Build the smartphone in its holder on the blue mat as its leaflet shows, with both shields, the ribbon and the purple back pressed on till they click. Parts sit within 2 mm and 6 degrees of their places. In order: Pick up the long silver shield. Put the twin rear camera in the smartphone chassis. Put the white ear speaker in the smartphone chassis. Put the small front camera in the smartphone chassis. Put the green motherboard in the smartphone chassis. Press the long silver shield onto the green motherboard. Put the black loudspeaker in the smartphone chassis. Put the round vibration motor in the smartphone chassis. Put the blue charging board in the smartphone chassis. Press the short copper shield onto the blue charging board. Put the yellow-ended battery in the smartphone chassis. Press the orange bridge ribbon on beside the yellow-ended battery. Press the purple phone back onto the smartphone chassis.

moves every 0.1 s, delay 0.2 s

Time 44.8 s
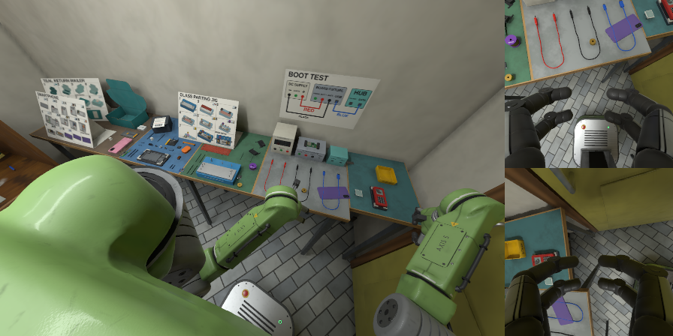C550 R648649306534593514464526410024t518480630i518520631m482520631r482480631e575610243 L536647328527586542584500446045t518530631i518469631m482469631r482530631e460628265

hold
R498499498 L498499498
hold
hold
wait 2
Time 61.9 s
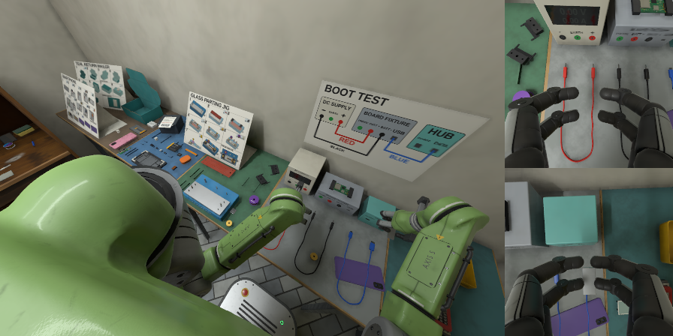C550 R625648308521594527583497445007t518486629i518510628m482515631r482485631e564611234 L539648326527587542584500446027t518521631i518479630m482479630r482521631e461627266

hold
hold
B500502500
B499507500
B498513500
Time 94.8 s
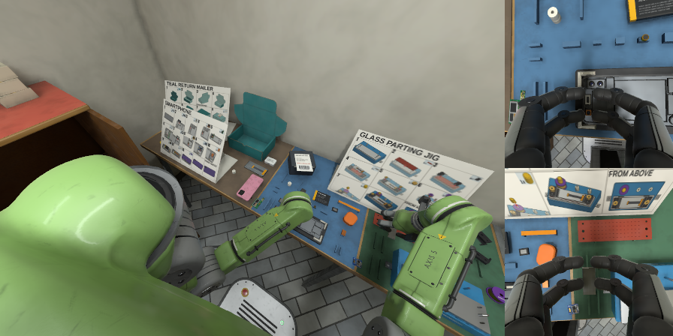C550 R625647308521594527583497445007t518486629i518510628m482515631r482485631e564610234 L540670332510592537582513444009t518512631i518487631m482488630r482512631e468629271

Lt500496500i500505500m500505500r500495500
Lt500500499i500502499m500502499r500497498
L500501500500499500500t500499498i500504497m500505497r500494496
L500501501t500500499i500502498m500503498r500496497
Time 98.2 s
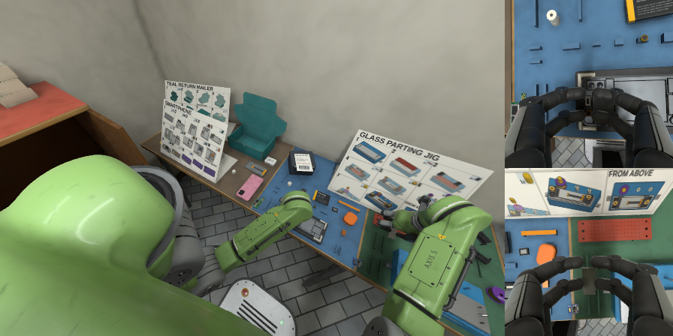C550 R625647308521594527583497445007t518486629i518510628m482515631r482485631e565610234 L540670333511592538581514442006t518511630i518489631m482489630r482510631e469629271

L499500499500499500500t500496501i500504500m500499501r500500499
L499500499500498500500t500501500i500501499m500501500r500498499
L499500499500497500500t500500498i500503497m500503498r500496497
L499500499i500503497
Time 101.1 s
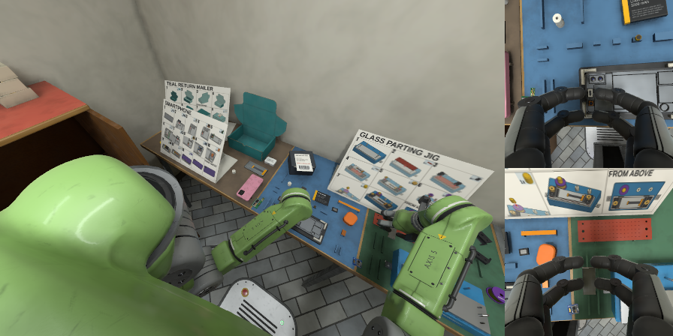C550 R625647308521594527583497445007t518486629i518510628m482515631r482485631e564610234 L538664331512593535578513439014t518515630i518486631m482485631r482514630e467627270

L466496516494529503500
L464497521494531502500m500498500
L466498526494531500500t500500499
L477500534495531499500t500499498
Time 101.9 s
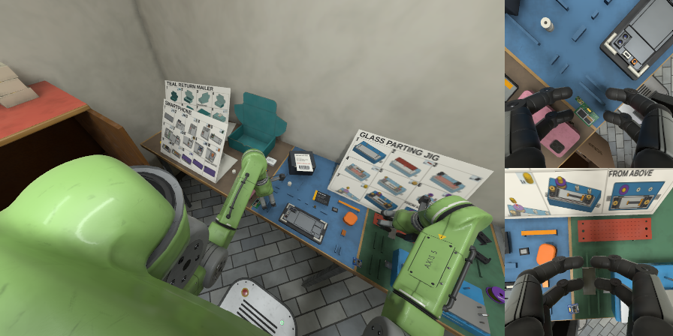C550 R625647308521594527583497445007t518486629i518510628m482515631r482485631e565610234 L518662349526597504510501401042t518529631i518471631m482471631r482529631e471624279

L481503483498530493500
L483503479498525493500
L487502483498520494500
L492502489499513496500
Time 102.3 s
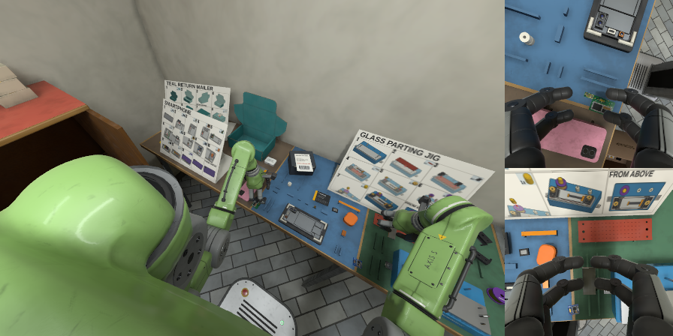C550 R625647307521594527583497445007t518486629i518510628m482515631r482485631e564610233 L512664349532594487466499406043t518529631i518471631m482471631r482529631e471622285

L495501494499508497500
L498501496499504499500
hold
hold
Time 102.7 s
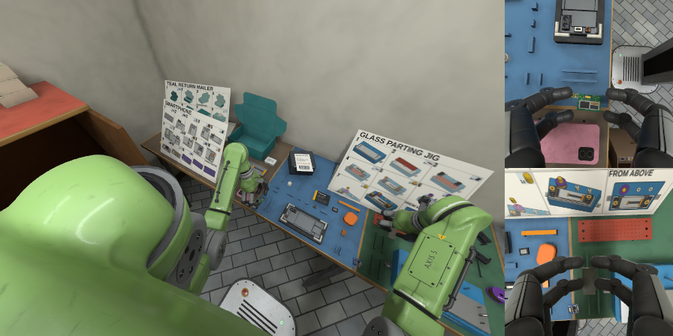C550 R625647308521594527583497445007t518486629i518510628m482515631r482485631e565610234 L508664345535591479447501415043t518529631i518471631m482471631r482529631e470621284

L499499499
hold
hold
hold
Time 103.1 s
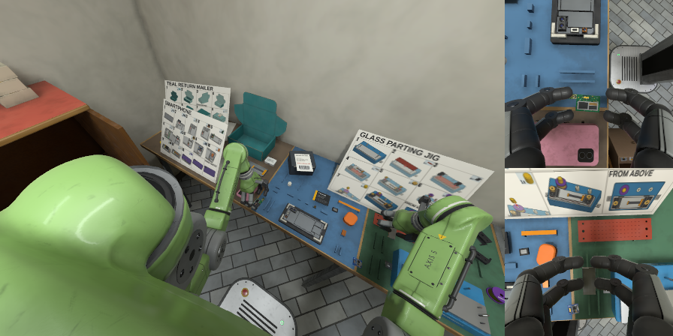C550 R625647308521594527583497445007t518486629i518510628m482515631r482485631e565610234 L508664344534591478446500416043t518529631i518471631m482471631r482529631e470621284

hold
L502506498500501500500
L504513497500503500500
L505516496500504500500
L505514497501503500500
L504512497
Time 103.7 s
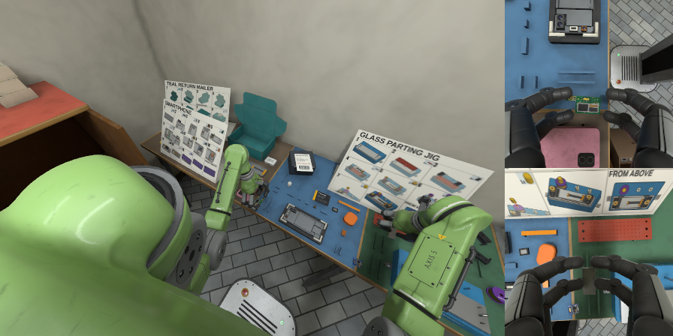C550 R625647308521594527583497445007t518486629i518510628m482515631r482485631e565610234 L509667344534591477444500417043t518529631i518471631m482471631r482529631e470623284

L503509497
L501505498
hold
hold
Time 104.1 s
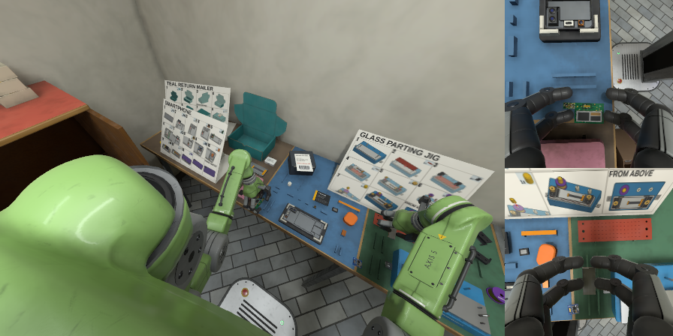C550 R625647308521594527583497445007t518486629i518510628m482515631r482485631e564610234 L511672343533591477442500418043t518529631i518471631m482471631r482529631e470626284

Lt500497500i500503500m500503500r500497500
Lt500495500i500505500m500505500r500495500
Lt500495500i500505500m500505500
Li500505500m500501500r500499500
Lt500498500i500504500m500500499r500500499
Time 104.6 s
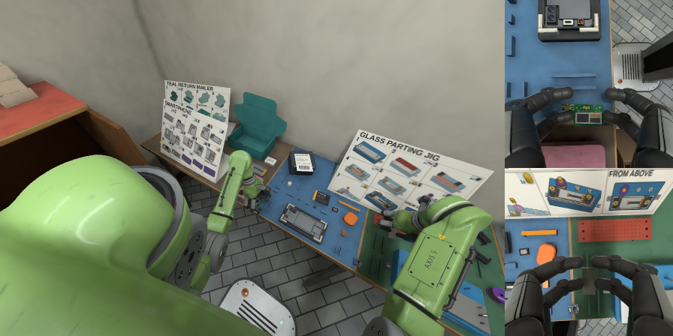C550 R625647308521594527583497445007t518486629i518510628m482515631r482485631e565610234 L511673343533591477442500418036t518526631i518474631m482472631r482528631e470626283

Lt500498500
Lt500498500i500502500
Lt500502500m500502500r500498500
Lt500500499i500504499m500505499r500495499
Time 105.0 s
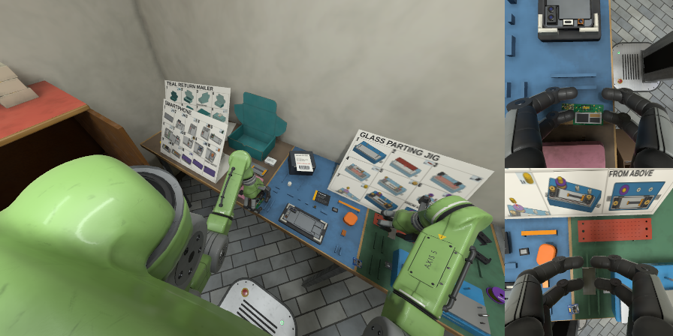C550 R625647308521594527583497445007t518486629i518510628m482515631r482485631e565610234 L511673343533591477442500418029t518523631i518478631m482472631r482528630e470626283

Li500505498m500506498r500494498
hold
Lr500494498
hold
hold
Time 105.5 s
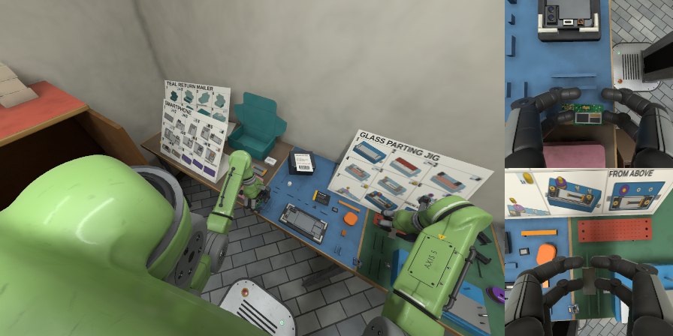C550 R625647308521594527583497445007t518486629i518510628m482515631r482485631e565610234 L511673343533591477442500418025t518523630i518482629m482472631r482528631e470626283

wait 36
L500499499
L500496499
L500492499
L499487499
L499485499
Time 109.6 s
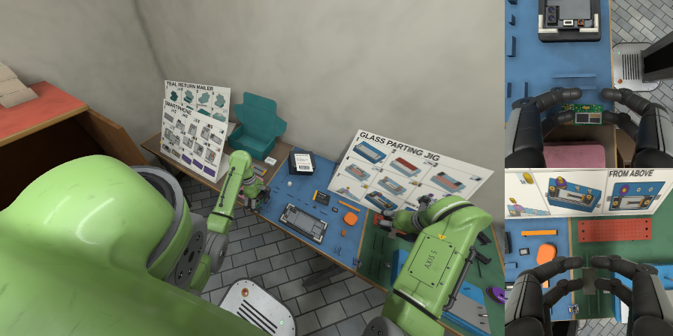C550 R625647308521594527583497445007t518486629i518510628m482515631r482485631e565610234 L511672343533591477442500418024t518523630i518483629m482472631r482528631e470626283

L499484499
L500486499
L500491499
hold
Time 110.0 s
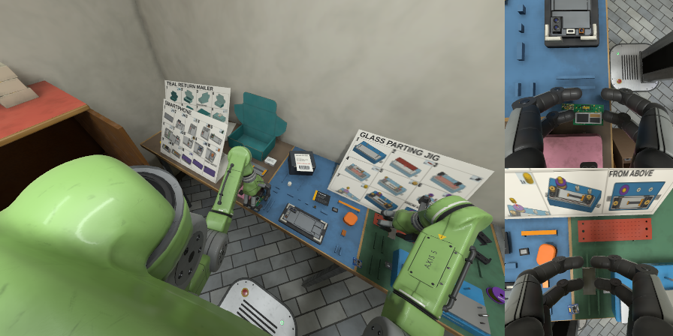C550 R625647308521594527583497445007t518486629i518510628m482515631r482485631e565610234 L511666343533592477442500418024t518523630i518483629m482472631r482528631e470622284

hold
hold
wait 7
L506496496
L514493492
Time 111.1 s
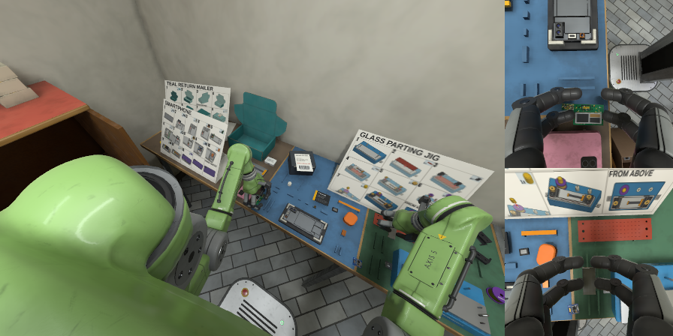C550 R625647308521594527583497445007t518486629i518510628m482515631r482485631e565610234 L511665343533591477442500418024t518523630i518483629m482472631r482528631e470621284

L524491487501500501500
L533491482501499502500
L542493478501498502500
L548497475501498502500
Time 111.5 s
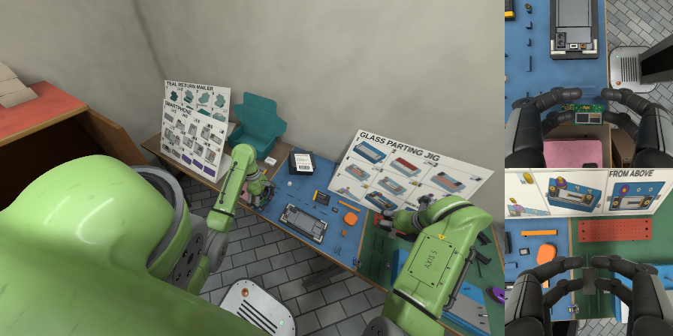C550 R625647308521594527583497445007t518486629i518510628m482515631r482485631e565610234 L516663340533592477442500418024t518523630i518483629m482472631r482528631e471620283

L549501474501498502500m500506498
L547505475501498501500
L538511480501498501500
L527514486501498500500
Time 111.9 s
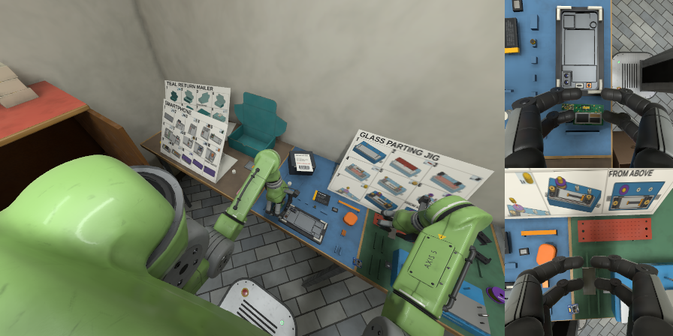C550 R625647308521594527583497445007t518486629i518510628m482515631r482485631e564610234 L535661331529593479444499417024t518523630i518483629m482472631r482528631e474620281

L515515492
L507513496
L502508498
hold
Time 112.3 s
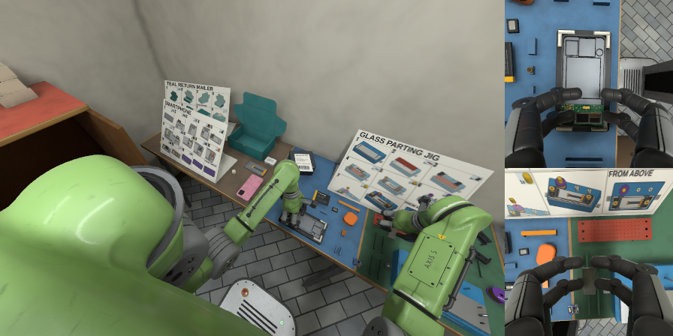C550 R625647308521594527583497445007t518486629i518510628m482515631r482485631e564610234 L547668325528594481447499416024t518523630i518483629m482472631r482528631e477623281

L499499500501500500500
hold
hold
L499500499
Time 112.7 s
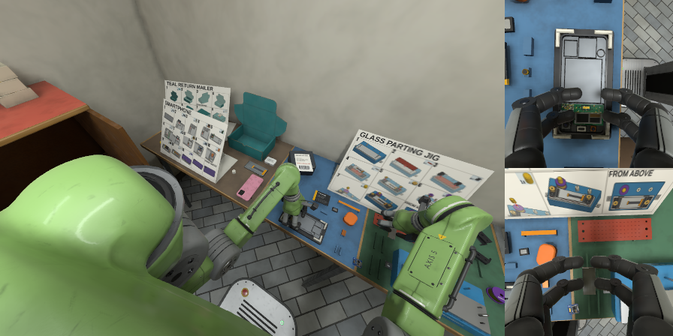C550 R625647308521594527583497445007t518486629i518510628m482515631r482485631e564610234 L548669324529594481446500416024t518523630i518483629m482472631r482528631e477624281

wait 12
L499500500
L499501500
hold
L499501499
Le502504502
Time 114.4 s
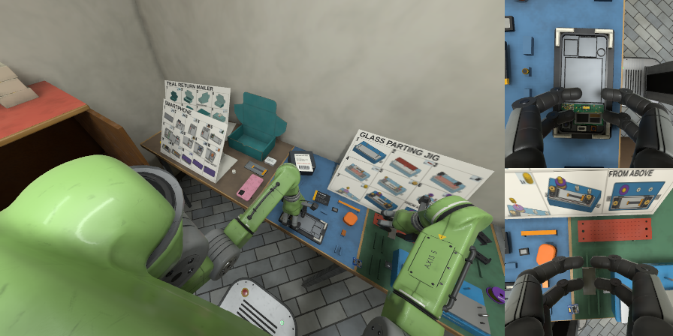C550 R625647308521594527583497445007t518486629i518510628m482515631r482485631e564610234 L548669325529594482446500416024t518523630i518483629m482472631r482528631e477624281

L500500499
L501500500
L501500500
hold
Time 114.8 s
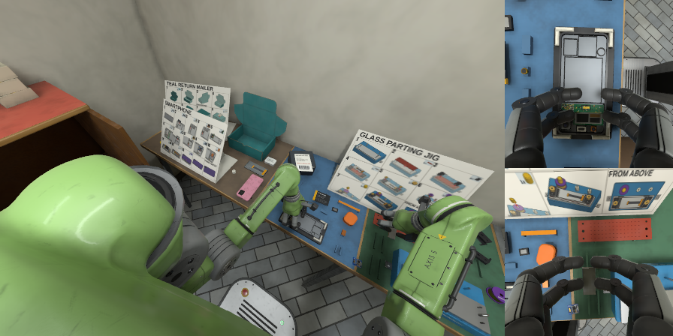C550 R625647308521594527583497445007t518486629i518510628m482515631r482485631e564610234 L548670325529594482446500416024t518523630i518483629m482472631r482528631e478625281

L500500499
hold
Lt500501500i500497500m500504498r500495498
Lt500504500i500492501m500501499r500499499
Lt500506501i500489502m500499500r500501500
Li500490502
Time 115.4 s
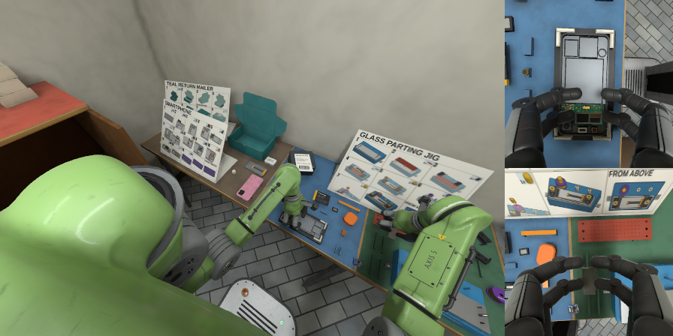C550 R625647308521594527583497445007t518486629i518510628m482515631r482485631e564610234 L548670325529594482446500416024t518523630i518483629m482473631r482528631e478625281

Li500494501
hold
Lm500498501r500501500
L499499500
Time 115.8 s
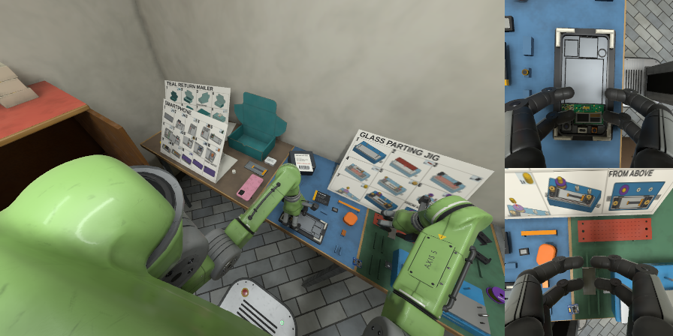C550 R625647308521594527583497445007t518486629i518510628m482515631r482485631e564610234 L548670325529594482446500416040t518529631i518472631m482472630r482528630e478625281

L498495500
L497490501
L496487502
L495487502499501500500m500501500
hold
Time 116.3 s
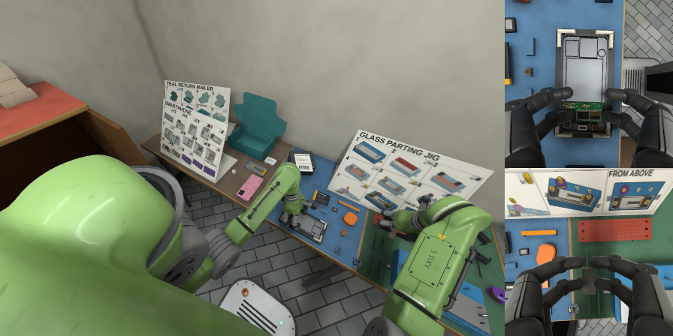C550 R625647308521594527583497445007t518486629i518510628m482515631r482485631e564610234 L548668325529594482447500415042t518529631i518471631m482471631r482529630e478624281

L499496500500500500500
hold
hold
L499500499
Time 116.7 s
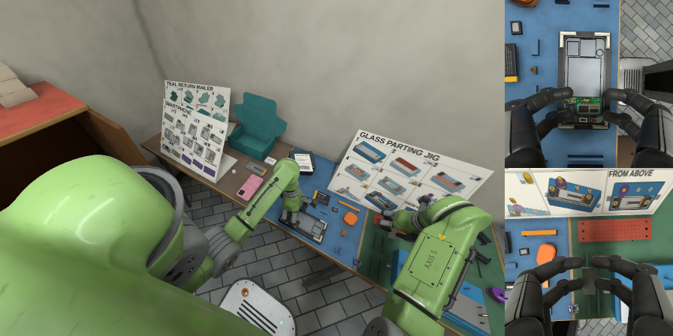C550 R625647308521594527583497445007t518486629i518510628m482515631r482485631e564610234 L547665326528594481446500416042t518529631i518471631m482471631r482529630e478622282

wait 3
L501506498500499500500m500499499
L502512497
L503513496500499500500m500499500
L503510497
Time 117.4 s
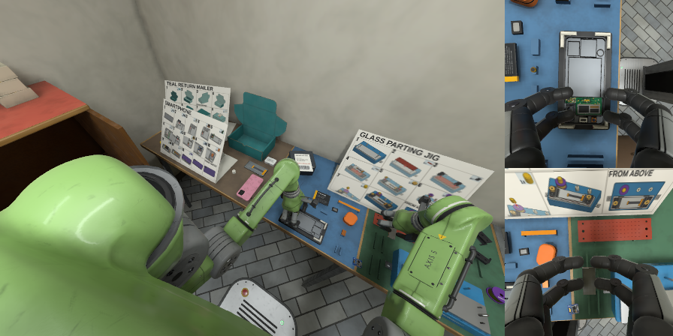C550 R625647308521594527583497445007t518486629i518510628m482515631r482485631e564610234 L547665325529594482447500415042t518529631i518471631m482471631r482529630e478623282

L502506498
hold
hold
hold
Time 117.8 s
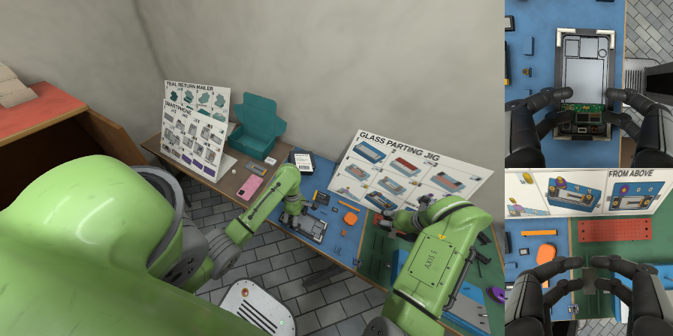C550 R625647308521594527583497445007t518486629i518510628m482515631r482485631e564610234 L548670325529594482447500415042t518529631i518471631m482471630r482529630e478624281

Lt500497500i500503500m500502500r500497500
Lt500495500i500505500m500505500r500495500
Lt500495500
Li500505500m500504501r500495500
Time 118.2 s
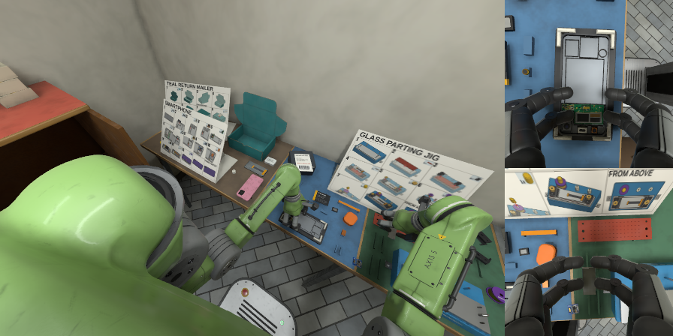C550 R625647308521594527583497445007t518486629i518510628m482515631r482485631e564610234 L548670325529594482447500415041t518528631i518472631m482471630r482529630e478624281

Lt500498500i500504500m500504501r500500501
L499500499t500498500m500499501
Lt500498500m500499500
Lt500501499i500502499m500503499r500496498
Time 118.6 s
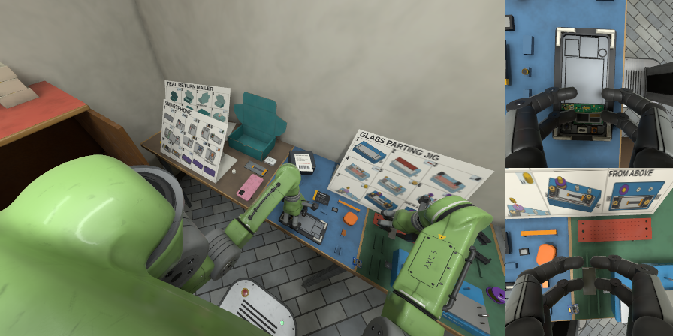C550 R625647308521594527583497445007t518486629i518510628m482515631r482485631e564610234 L548670325529594482447500415029t518523631i518478630m482475631r482525631e478624281

Lt500499499i500506498m500507498r500492498
Lt500499499r500492498
hold
hold
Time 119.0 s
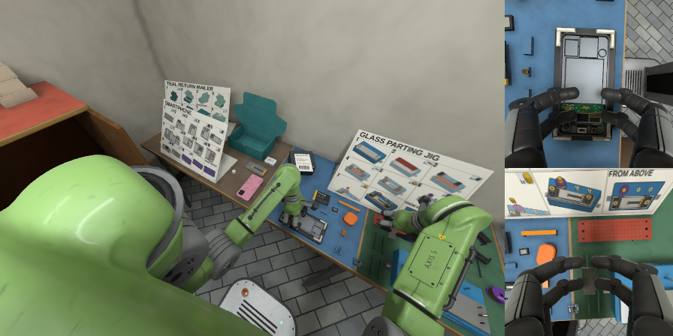C550 R625647308521594527583497445007t518486629i518510628m482515631r482485631e564610234 L548670325529594482447500415027t518523630i518480630m482475630r482525631e478624281

hold
L499500499r500493497
L498500499500501500500
hold
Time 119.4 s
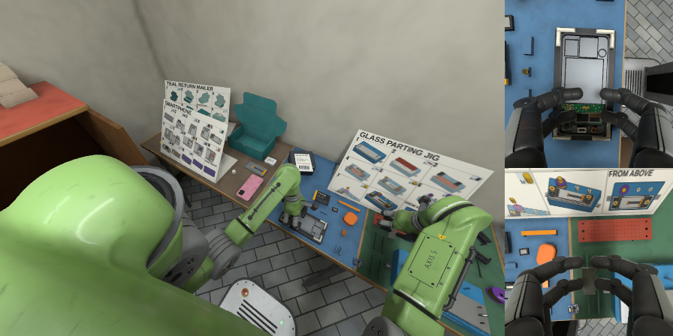C550 R625647308521594527583497445007t518486629i518510628m482515631r482485631e564610234 L548670325529594482447500415021t518521630i518484629m482475631r482525631e478624281

L498500500
Lt500500501i500494502m500504500r500496500
Lt500504501i500491502m500501499r500500499
Lt500508501i500487502m500497499r500504499
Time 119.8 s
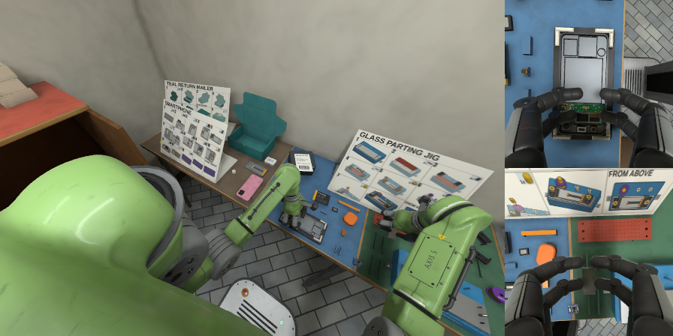C550 R625647308521594527583497445007t518486629i518510628m482515631r482485631e564610234 L548670325528594482446500416021t518521630i518484629m482475631r482525631e477624281

Lm500496499r500505499
Lt500504500m500495500
Li500498500
L500500499
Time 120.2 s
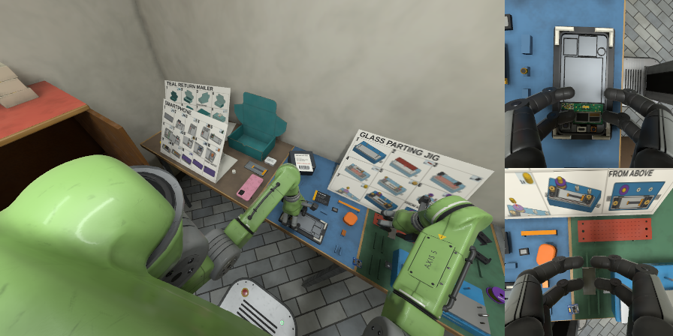C550 R625647308521594527583497445007t518486629i518510628m482515631r482485631e564610234 L548670325528594482446500416040t518528631i518473631m482473630r482527630e477624281

hold
L498495500m500497501
L497491501
L496487502
L496487502m500501500
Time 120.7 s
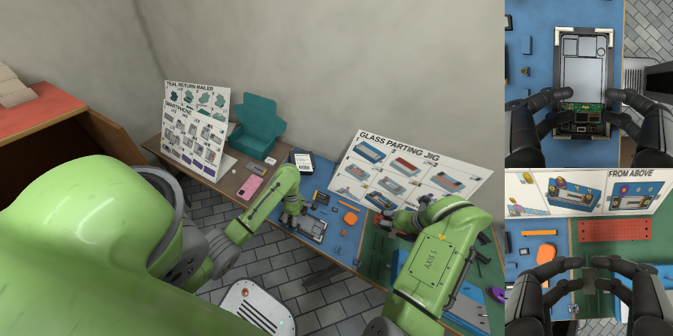C550 R625647308521594527583497445007t518486629i518510628m482515631r482485631e564610234 L548669325528594482447500416041t518529630i518471631m482471630r482529630e478624281

L496491501m500502500r500499500
hold
hold
hold
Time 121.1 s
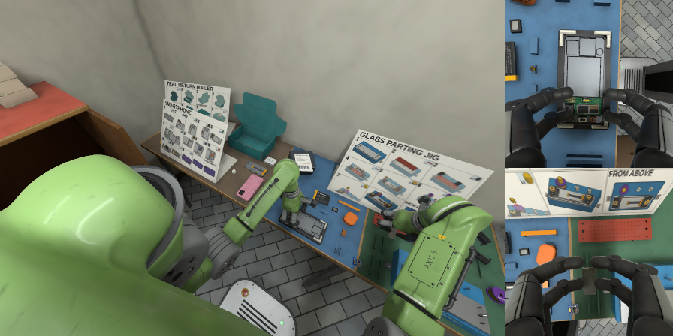C550 R625647308521594527583497445007t518486629i518510628m482515631r482485631e564610234 L546665325528594482447500415041t518529630i518471631m482470631r482529630e477622281

hold
R492501501 L498497503501500500500t500505502i500494503m500495503r500506503
R484503504 L496495507502500500500t500509507i500491507m500491507r500509508
R474505508499500501500 L492492512504500500500t500508507
R465506511498500501500 L490490516505500500500
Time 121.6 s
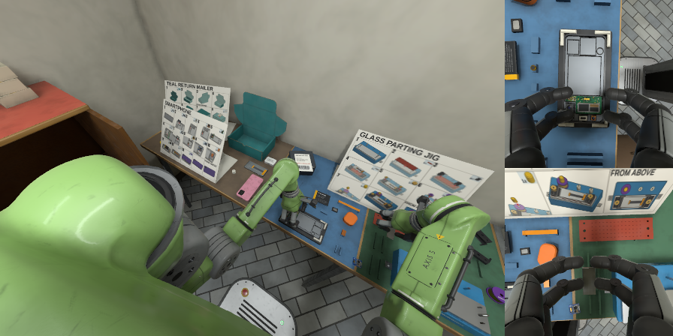C550 R623648308521594527583497445007t518486629i518510628m482515631r482485631e564610234 L546664326528594482447500416046t518531632i518469632m482469632r482531632e477622281

R456507513498500502500 L488489521507499500500
R449509515498500502500 L486488526508498501500i500500501
R447509516498499502500 L483488529510498501500
R447509517498499502500 L482487532512499501500
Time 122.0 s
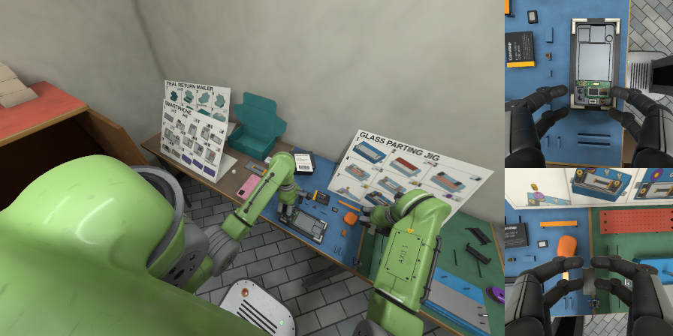C550 R608651313519595524583497445007t518486629i518510628m482515631r482485631e560612233 L542661334528595490447507415059t518537638i518462638m482462638r482538638e477621282

R447509517498500503500 L481488533512499501500
R447509516498500503500 L482488534512498501500
R447509516498499502500 L482489533512498501500
R447509516498499502500 L482488533512498501500
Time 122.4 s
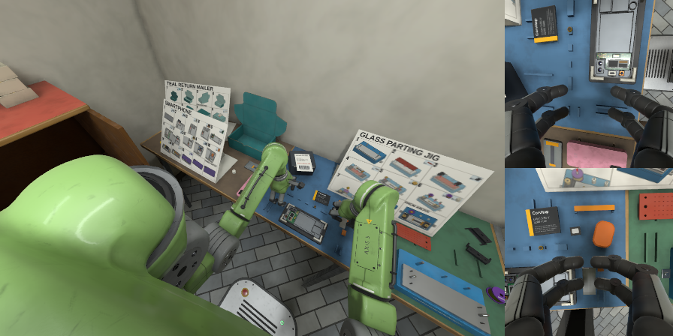C550 R587655320517596521583497445007t518486629i518510628m482515631r482485631e555613234 L535656348527596505449519416059t518537638i518462638m482462638r482538638e477621284

R447509516498500503500 L481488532513498501500
R448509516498500503500 L482489532513498501500
R451511515 L484489529511498501500
R455514514499499502500 L486490526509499501500
